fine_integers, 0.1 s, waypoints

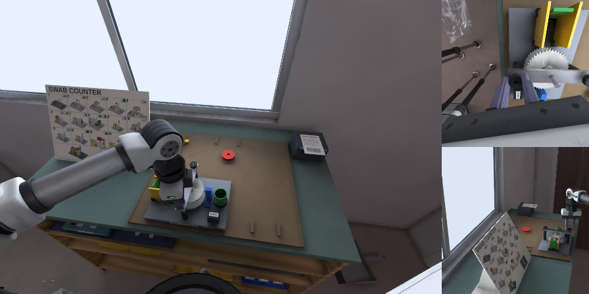R 550 -18 124, 0 -1 -100, 97 -24 0, 24. Base. Head -20 43. Camera 248 -28 594, 68 -25 -69, -34 -94 0
55039,-1762,12371,24680,19376,-139,2381,0,0,0,-3495,7579

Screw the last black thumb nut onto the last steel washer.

55020,-1797,11676,24670,19348,46,1611,37,2,-6,-3518,7575
